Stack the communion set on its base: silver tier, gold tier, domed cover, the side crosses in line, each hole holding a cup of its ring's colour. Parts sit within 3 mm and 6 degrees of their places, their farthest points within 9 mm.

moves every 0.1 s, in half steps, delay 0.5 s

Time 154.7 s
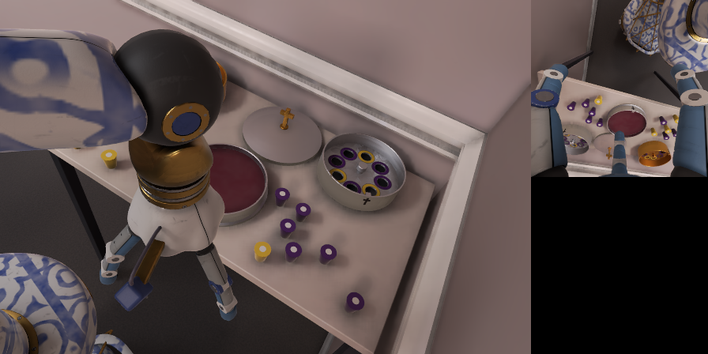C550 R485602298499600500428500569142t500418647i571541647m429541647e413530261

hold
B503499502
B510497507
B519494514
B528490520
B536488525
B542486529
B545486532
B546486533
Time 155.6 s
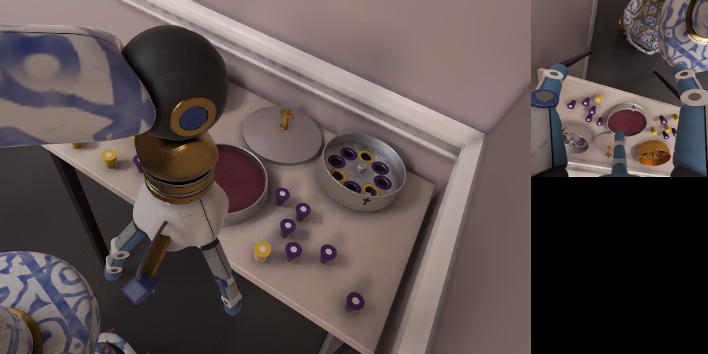C550 R487602300499600500427500568142t500418647i571541647m429541647e415530262

B545486532
B541486529
B536488525
B529491520
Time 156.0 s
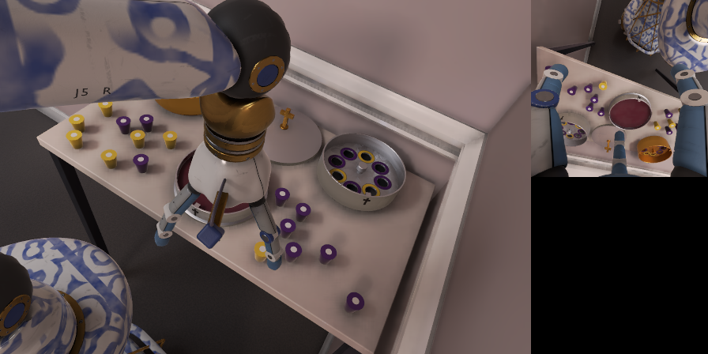C550 R499602315499600500422500562142t500418647i571541647m429541647e429530270

B520494515
B510496508
hold
hold
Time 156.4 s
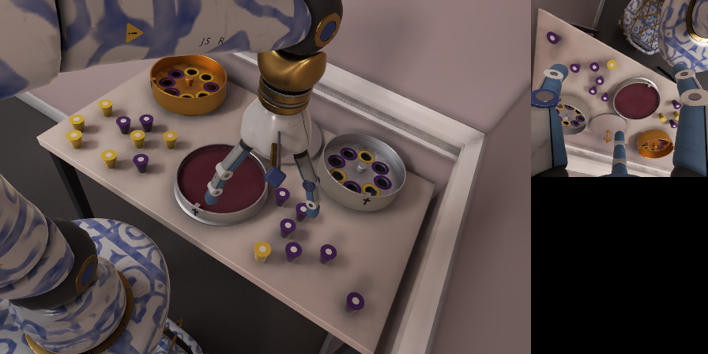C550 R511602333499600500416500555142t500418647i571541647m429541647e446530283

hold
hold
hold
R516510513500502500500t500503500i497499500m503498500
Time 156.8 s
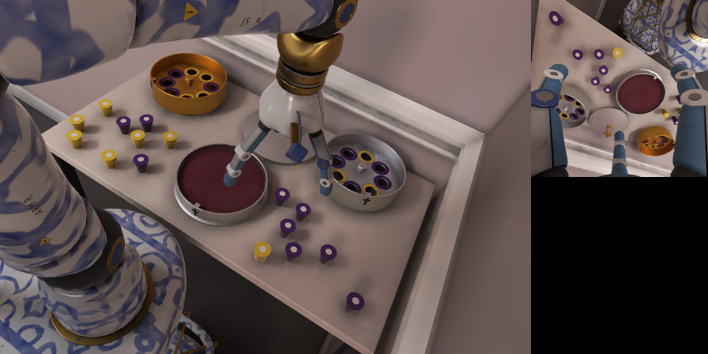C550 R516602340499600499415500552142t500418647i571541647m429541647e454530289

R537524530500504500500t500509500i493496500m507496500
R557536546500506500500t500512500i490494500m510494500
R568542555499508498500t500510500i491494500m509495500
R574546559501510497500t500507500i491495500m509495500
R577550561501510497500t500506500i491495500m509495500
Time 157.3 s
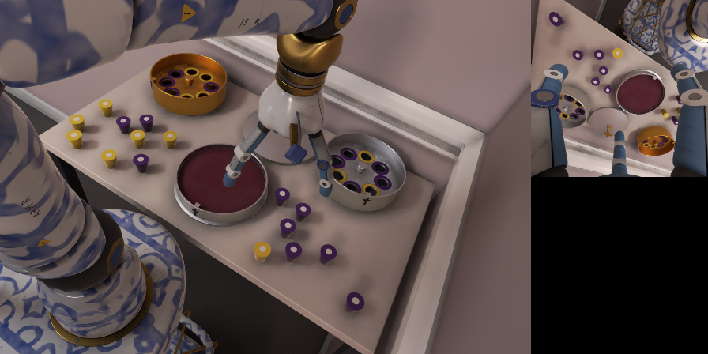C550 R515602340499600500415500552142t500418647i571541647m429541647e453530289

R578548558501508497500t500505500i491495500m509495500
R576548560501508497500t500506500i491495500m509495500
R575548561502508499500t500507500i491495500m509495500
R575550561502508499500t500508500i491494500m509494500
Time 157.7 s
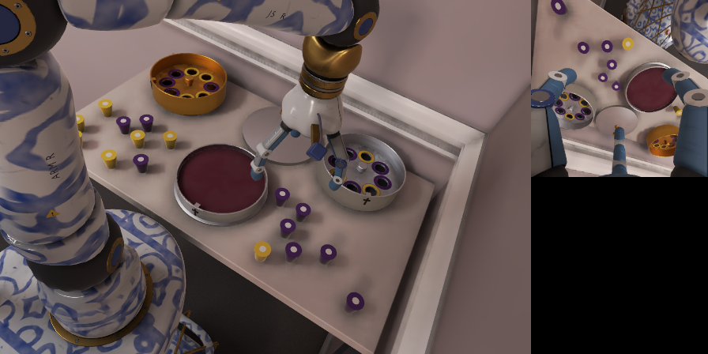C550 R526609349499600499417499556124t500430647i560535647m440535647e458529309

R576550560503510498500t500508500i490494500m510494500
R576548560502510496500t500508500i490494500m510494500
R575548561501508497500t500508500i489494500m511494500e565574553
R572550560502508499500t500508500i489494500m511494500e567580546
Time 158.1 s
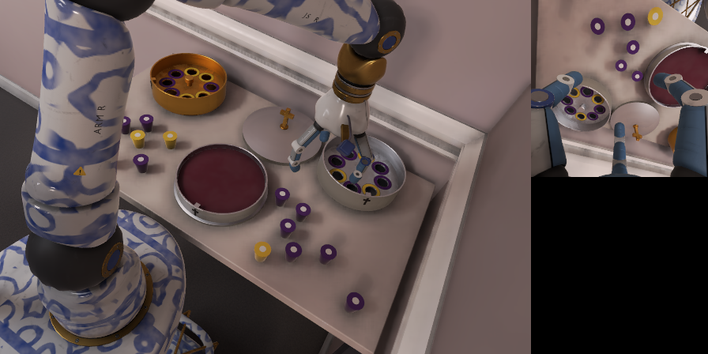C550 R542619362499600499421500561103t500438647i550529647m450529647e468536336

R571554558503510498500t500510500i489494500m511494500
R568556555503510498500t500512499i495497499m505497499
R550552541t500513499i495497499m505497499
R531540525502504499500t500513500
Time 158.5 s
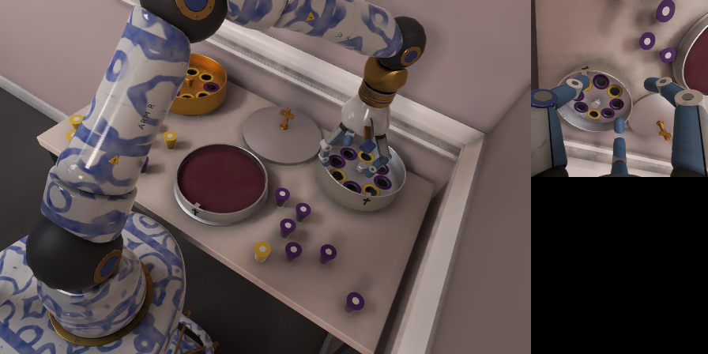C550 R558630374499600499425500566078t500448647i539522647m461522647e483550351

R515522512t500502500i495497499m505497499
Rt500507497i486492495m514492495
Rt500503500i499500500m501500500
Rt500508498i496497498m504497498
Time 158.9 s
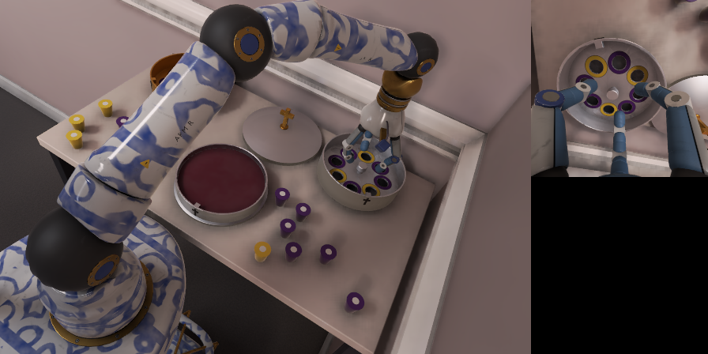C550 R573641387499600499430500571052t500460647i527515647m473515647e498568359

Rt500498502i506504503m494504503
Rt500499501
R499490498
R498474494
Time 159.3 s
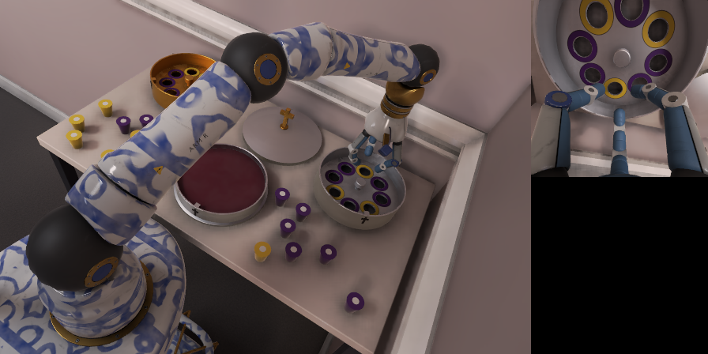C550 R578647390499600499431500572036t500470646i520512645m480512645e503575360

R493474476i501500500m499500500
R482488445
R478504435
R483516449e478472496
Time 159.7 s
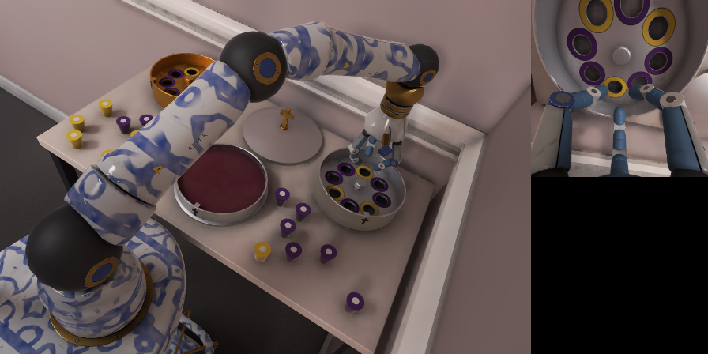C550 R578647390500600500431500572035t500473646i521513646m479513646e503574360

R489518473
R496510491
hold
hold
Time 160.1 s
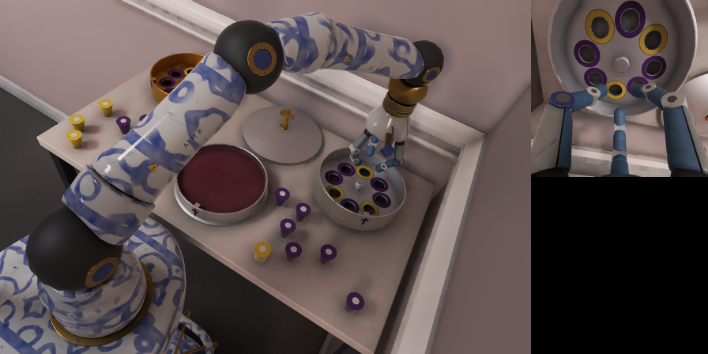C550 R576643384500600500431500572038t500473646i523513647m477513647e500568358

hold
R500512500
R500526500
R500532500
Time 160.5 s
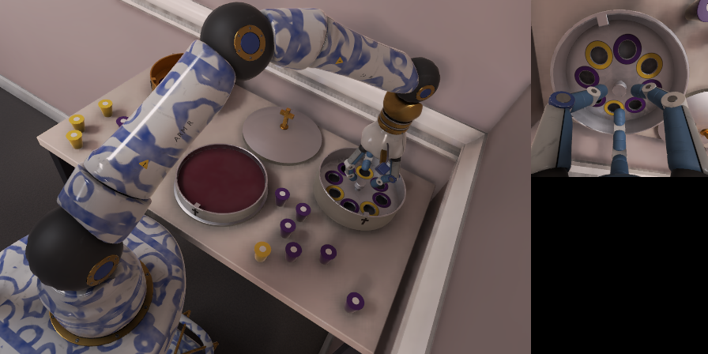C550 R573646377500600500431500572038t500473646i523513647m477513647e497564357

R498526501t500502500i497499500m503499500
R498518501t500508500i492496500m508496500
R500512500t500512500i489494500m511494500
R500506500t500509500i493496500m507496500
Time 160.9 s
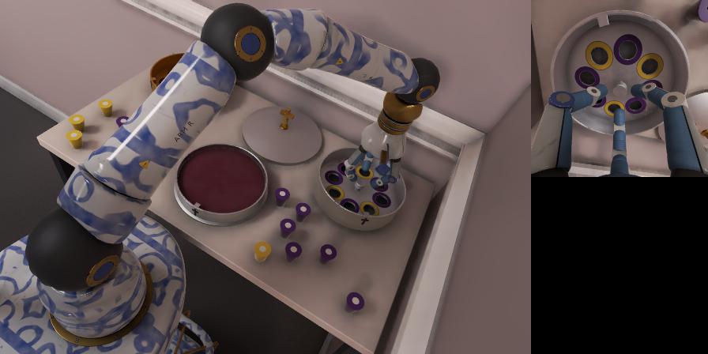C550 R573647377500600500431500572038t500473646i523513647m477513647e497565357

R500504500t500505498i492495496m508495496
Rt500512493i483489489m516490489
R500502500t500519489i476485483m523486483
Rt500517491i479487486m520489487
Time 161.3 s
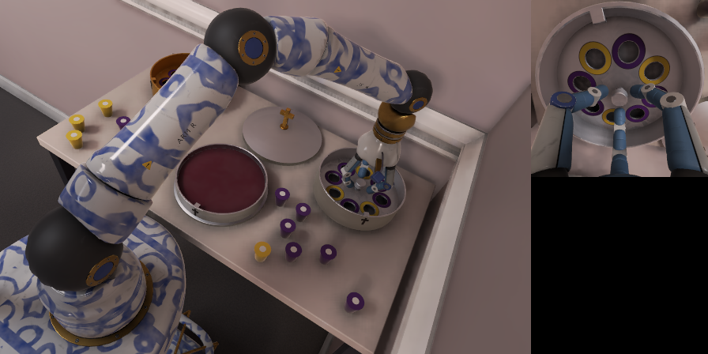C550 R573652377500600500431500572032t500476647i521512647m479512647e498566358

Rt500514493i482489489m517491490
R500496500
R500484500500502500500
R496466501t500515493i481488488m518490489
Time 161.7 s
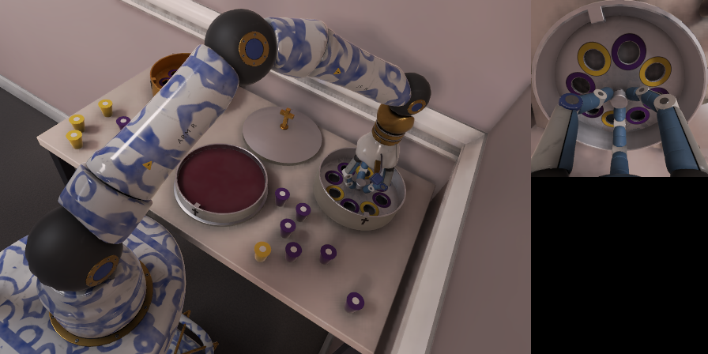C550 R573653377500600500431500572019t500482646i515509646m486508646e498567358

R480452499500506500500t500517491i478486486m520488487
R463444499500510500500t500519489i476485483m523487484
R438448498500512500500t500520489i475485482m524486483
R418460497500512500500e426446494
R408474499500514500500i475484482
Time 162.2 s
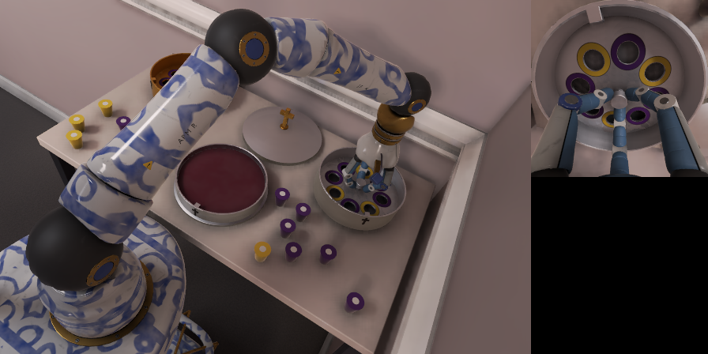C550 R573652377500600500431500573018t500482646i515509646m486508646e498566358

R405484499500514500500
R402492498499514503500
R401496497499514503500
R402498498498514501500e431462472
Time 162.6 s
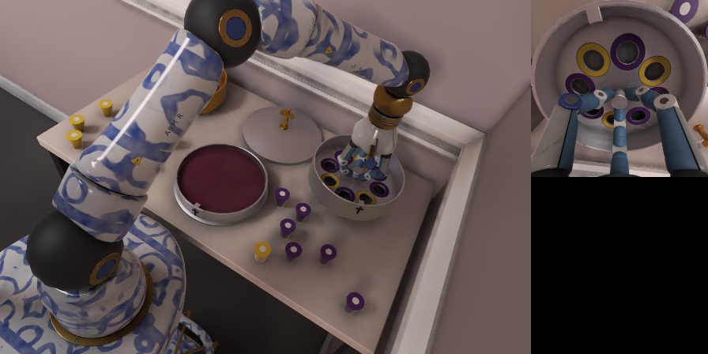C550 R565642377500600500436500577018t500483646i515509646m486508646e490558356

R402500498500514500500e433466468
R401500499501514502500
R402500498499514503500
R402500498499514503500
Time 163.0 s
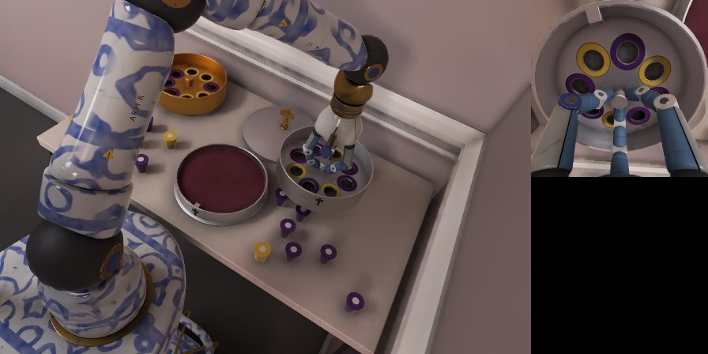C550 R545639377500600500444500583018t500483646i515509646m486508646e473547353

R402500498498514501500
R410502498498512501500
R417504498499512503500
R438506498501510502500
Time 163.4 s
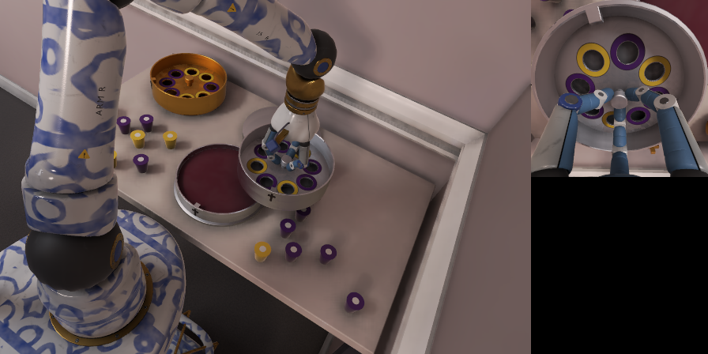C550 R524639376501600501453500588018t500483646i515509646m486508646e459539345

R461506500
R481504501
hold
hold
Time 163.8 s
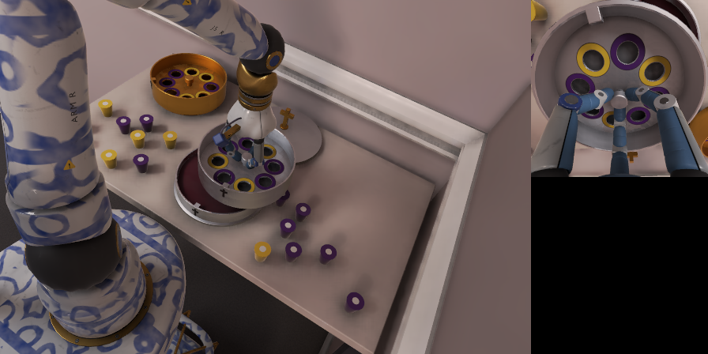C550 R504640376501600500462500593018t500483646i515509646m486508645e451533332

R502498499498502501500
R500498500
R500498500500500500500t500520489m523486484
hold
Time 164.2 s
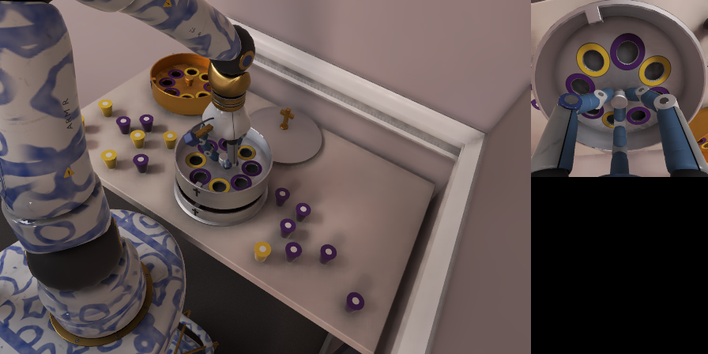C550 R494641376500600500466500594018t500483646i515509646m486508645e450531327

hold
R499500498500502500500e493502504
R501504497500504500500
R499508498
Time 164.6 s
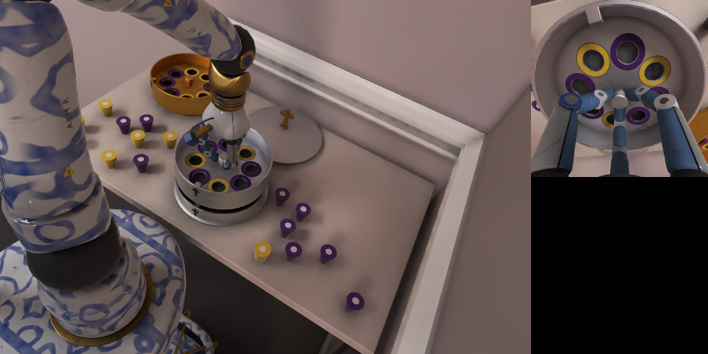C550 R494641376500600499467501594018t500483646i515509646m486508645e450531327

R501510497
R500512500
R500510500
R500508500
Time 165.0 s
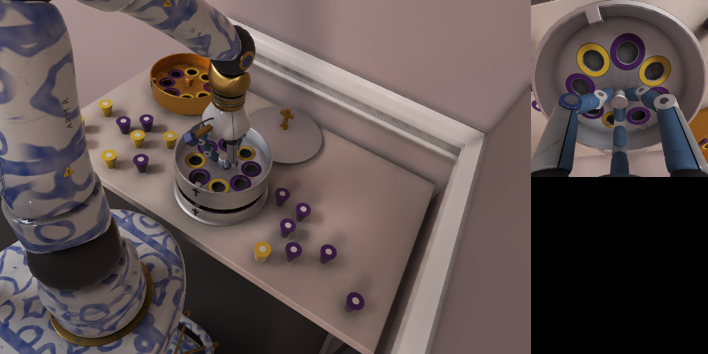C550 R494642375500600500467500594018t500483646i515509646m486508646e449532327

R502506499
hold
R500500500
hold
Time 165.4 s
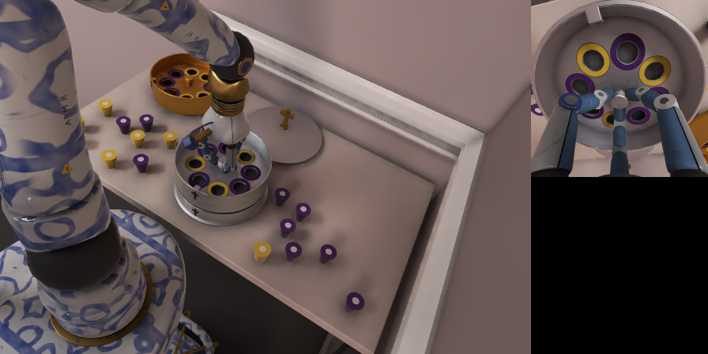C550 R494644375500600500468500595018t500483646i515509646m486508646e448532330

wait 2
Re517496489
Ri476483482e525494483
Re525496483
Re520498487
hold
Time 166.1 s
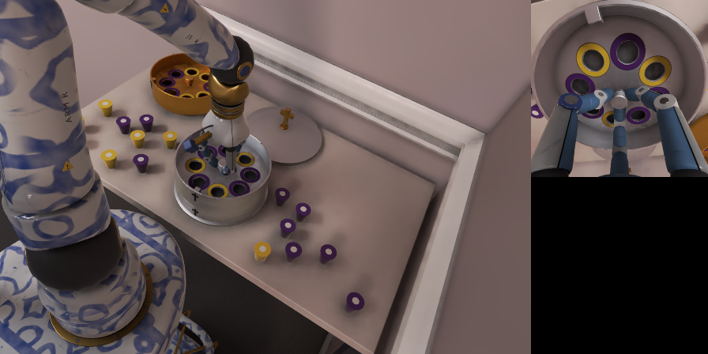C550 R494646375500600500468500595018t500483645i515509646m486508646e448533331

hold
hold
R500502500t500513494i484489491m514491492
Rt500502499i497498499m503498499
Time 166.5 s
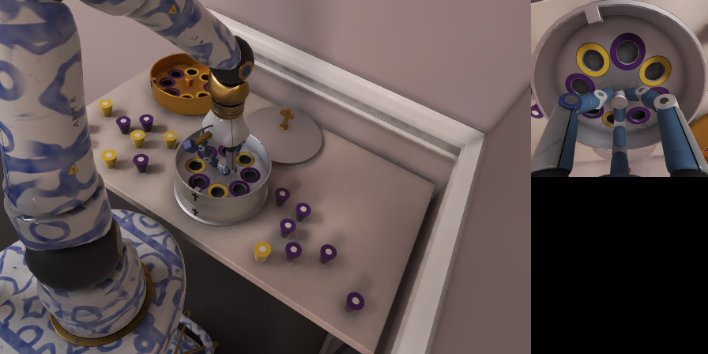C550 R494646375500600500468500595018t500483646i515508646m486508645e452532329

Rt500499500i501500500m499500500
Rt500499500i501501500m499501500
Rt500498500i501501500m499501500
Rt500498500i502501500m498501500
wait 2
R498492501500502500500i502501500m498501500
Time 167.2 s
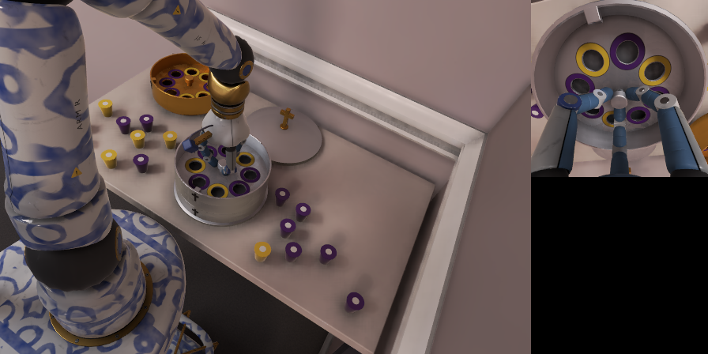C550 R494646375500600500468500595021t500481646i516509646m485509646e453532328

R496470501500504500500t500499500m497501500
R482454502500510500500
R451454506501520502500
R423462511501526502500t500495500i504502500m495503500
R405476513500530500500t500493500i506504500m494504500
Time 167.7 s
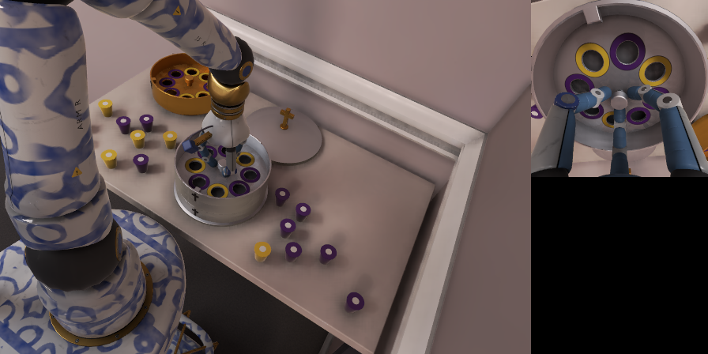C550 R494646375500600500468500595025t500479646i518510646m483510646e453532328

R399490515500532500500
R396498517501532502500
R396504514499532503500
R395508513499532503500i501500500
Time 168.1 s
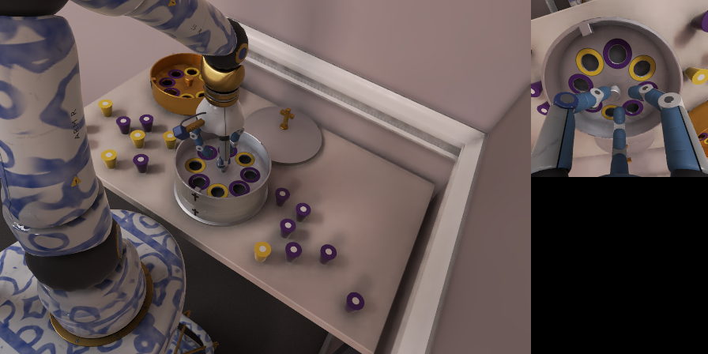C550 R489638376500600500476500597029t500478646i519511646m480511646e454530319

R396512514499532503500
R399518515502532503500
R404530514502530503500
R410546513499530503500
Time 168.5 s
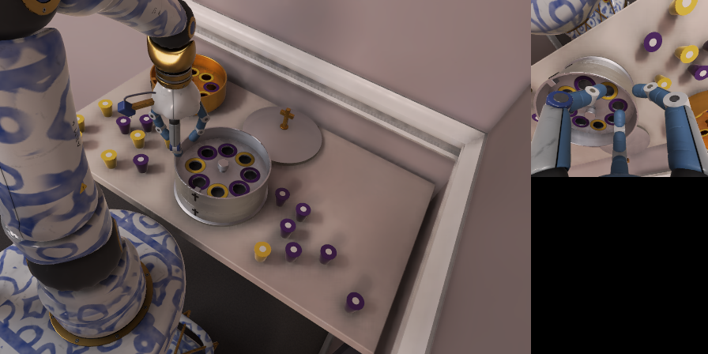C550 R469635379501600500499500600042t500471646i525515646m475515646e454529312

R427554510499528503500
R458554506501522502500
R484542501501514502500
R496522501
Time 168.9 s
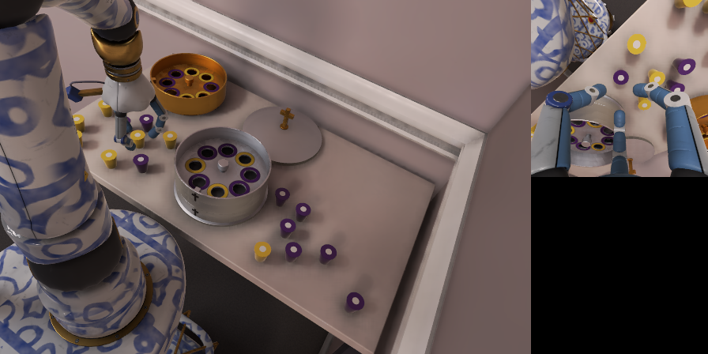C550 R447637382501600500522500598043t500471646i526515646m475515646e450529315

hold
hold
R503514498
R505526497
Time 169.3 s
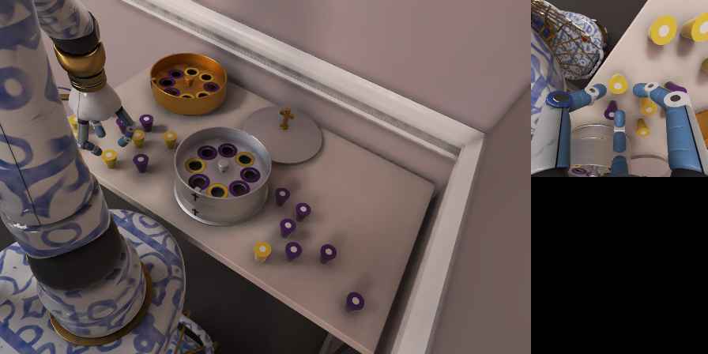C550 R432648384501600500541500591043t500471646i526515646m475515646e442531324

R505526497
R503518498t500501500i498499500m501499500
R503512501t500507500i493496500m506496500
R500506500t500501500i499499500m501499500
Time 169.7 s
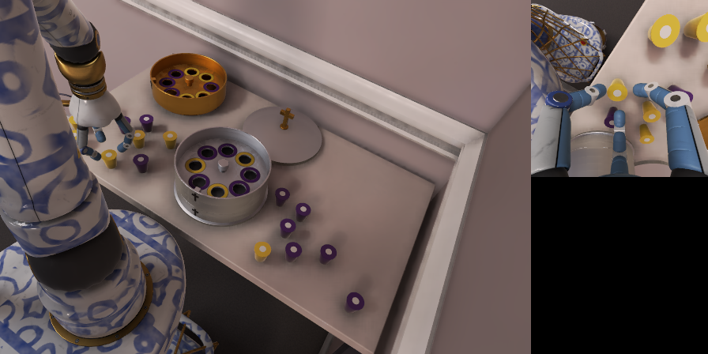C550 R432650384500600500543500590043t500471646i526515646m475515646e441532326

Rt500503499i494497498m505497498
Rt500502500i497498500m502499500
Rt500503501m503499501
R503496501500502500500i498499501m502499501
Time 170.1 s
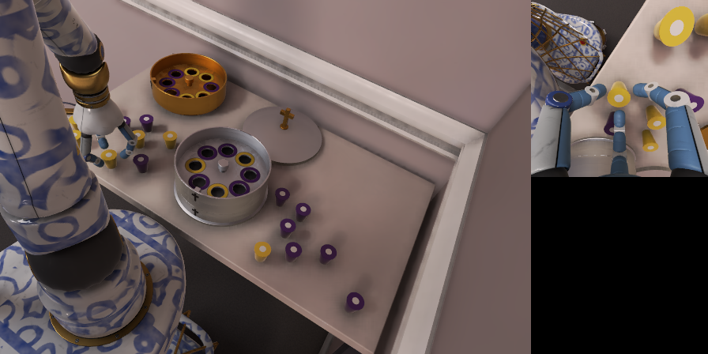C550 R432655384500600500543500590043t500471646i526515646m475515646e440533329

R509478499500504500500t500498500i501501500m503498500
R518458498500506500500t500502499i497498499
R542442494500508500500t500506498i493496497m506497498
R567436491500512500500m505497497
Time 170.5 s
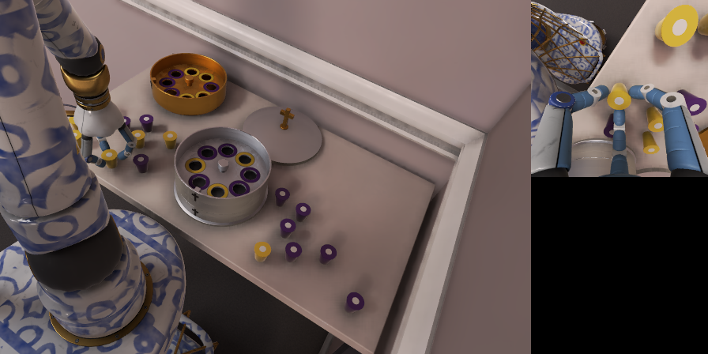C550 R432656384500600500543500590032t500475646i520512646m479512645e439533330

R584438489500514500500i493496497m506496497
R589442488499514498500m506496497
R593446488499514498500
R595452487499514498500
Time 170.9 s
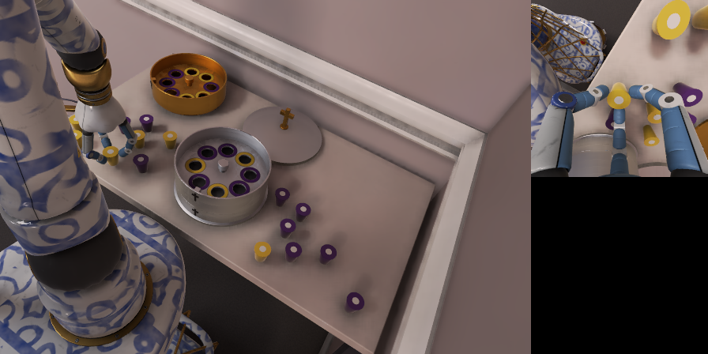C550 R434652383500600500545500589031t500475646i520512647m480511647e442532326

R596462486499514498500
R596476486499514498500
R584508489499514498500
R567536491499512498500
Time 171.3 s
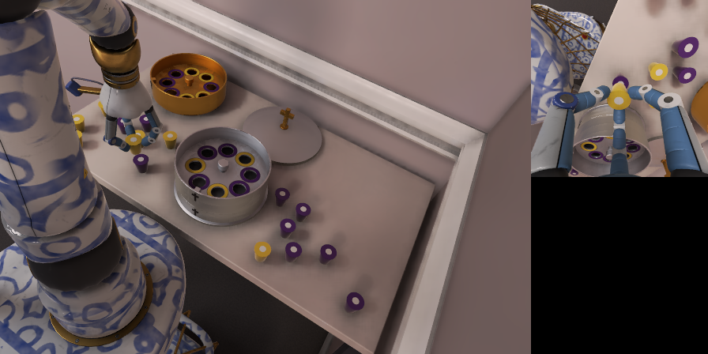C550 R450638381500600500553500585029t500477646i519511646m481511646e451529314

R540548495499508498500
R518544498499506498500
R504528499
hold
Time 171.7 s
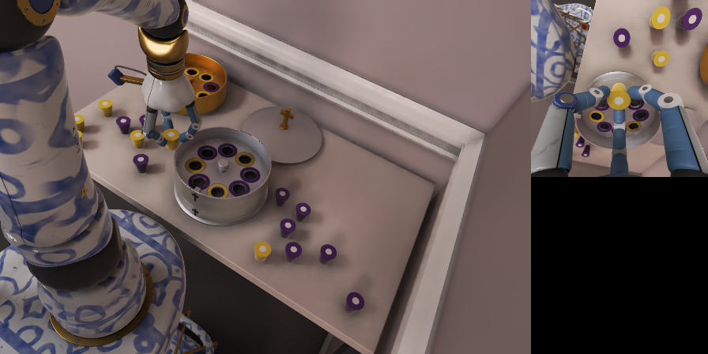C550 R470630378499600500562500579029t500477646i519511646m481511646e455529308

hold
R500498500502500499500
hold
hold
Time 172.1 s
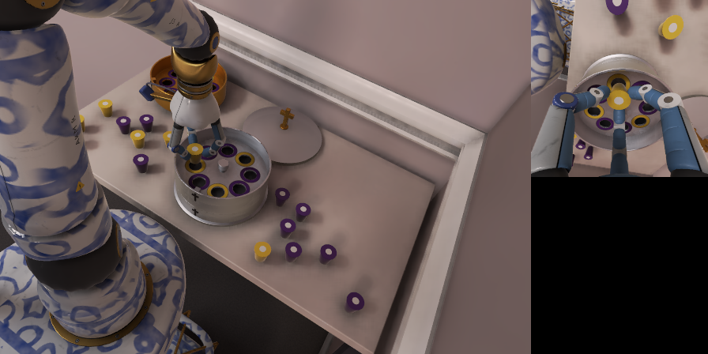C550 R480639377499600500567501574029t500477646i519511646m481511646e453529316

R500510500
R499520498
R499522498
R500518500t500504498i495497498m505498498
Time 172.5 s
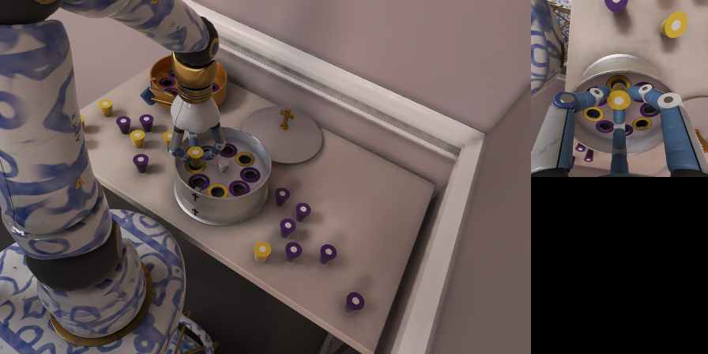C550 R480640377500600500567500574029t500477646i519511646m481511646e453529317

R500512500t500501500i498499500m502499500
R500508500t500499500i501500500m499500500
R500504500t500499500i501501500m499501500
R500502500t500498500i502501500m498501500
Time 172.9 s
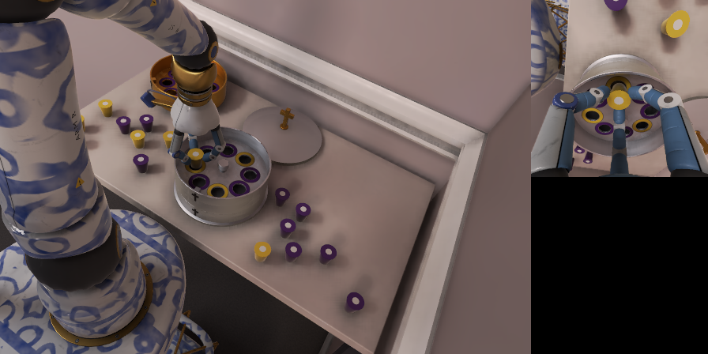C550 R480642377500600500567500574029t500477646i519511646m481511646e453530318

Rt500498500
hold
Ri502501500m498501500
hold
